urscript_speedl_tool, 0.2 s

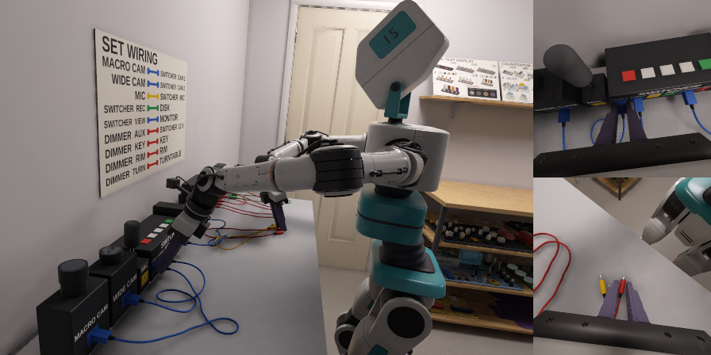R 96 453 1108, 31 94 15, 43 0 -90, 18. L -221 420 719, -46 89 5, 11 0 99, 19. Base. Camera 468, 2 23 97, 100 -9 0

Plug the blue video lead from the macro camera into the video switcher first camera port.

speedl(in_tool([0.001, 0.003, 0.000, -0.01, 0.00, -0.01]), a=5) # right
rq_move(255) # right
speedl(in_tool([0.000, 0.000, 0.000, 0.01, 0.01, -0.01]), a=5) # left
rq_move(188) # left
set_base([0.000, 0.000, 0.00])
